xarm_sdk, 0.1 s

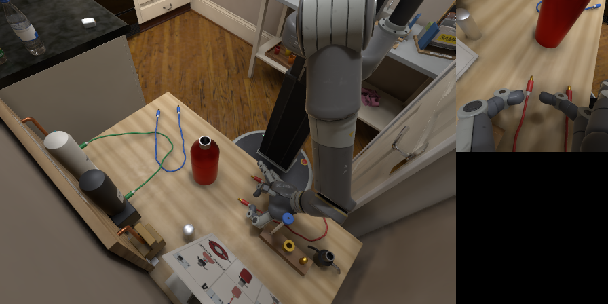R 503 124 47, 11 -61 -79, -93 -34 12, 26, tips 0 -26 158, 30 125 157, 0 23 160, -30 125 157. Camera 816 195 792, -46 -29 -84, -63 77 8
arm.set_servo_cartesian([503.5, 124.1, 47.2, 171.0, -37.2, -64.7])
arm.set_gripper_position(146)
arm.move_thumb(0.0, -26.2, 158.0)
arm.move_index(30.3, 124.9, 156.8)
arm.move_middle(0.0, 23.3, 160.3)
arm.move_ring(-30.3, 124.6, 156.9)

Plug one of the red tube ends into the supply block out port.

arm.set_servo_cartesian([506.9, 114.5, 27.1, 171.1, -37.3, -64.6])
arm.set_gripper_position(101)
arm.move_thumb(0.0, -22.2, 158.0)
arm.move_index(30.3, 125.2, 157.0)
arm.move_middle(0.0, 18.3, 160.3)
arm.move_ring(-30.3, 124.5, 157.0)
